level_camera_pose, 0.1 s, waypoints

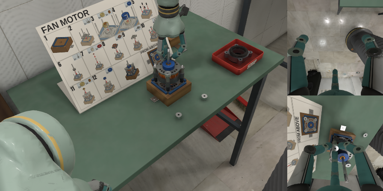R 43 550 707, 0 100 -1, 37 -1 -93, 17, tips 0 -18 146, 15 9 146, -14 7 146. L -127 445 125, 0 100 0, 35 0 94, 142, tips 0 82 147, 71 -41 147, -71 -41 147. Base. Camera 676, -5 72 69, 100 7 0
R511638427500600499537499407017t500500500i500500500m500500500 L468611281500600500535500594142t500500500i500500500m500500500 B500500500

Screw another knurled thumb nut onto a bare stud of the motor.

R511637427500600500502500400001t500508496i489493495m512494494
